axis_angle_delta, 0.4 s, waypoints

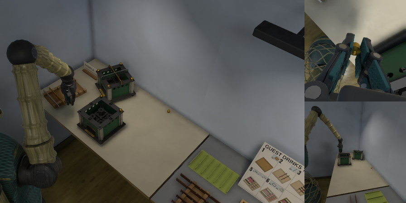R 656 -225 922, 1 0 -100, -7 -100 0, 14. Base. Camera -675 -596 2332, 69 -7 -72, -2 -100 8

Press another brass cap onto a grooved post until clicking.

position: -5.9 -4.7 5.4; rotation: -0.02 0.02 -1.00 14.5; gripper: 0.0
base: 0.0 0.0 0.0
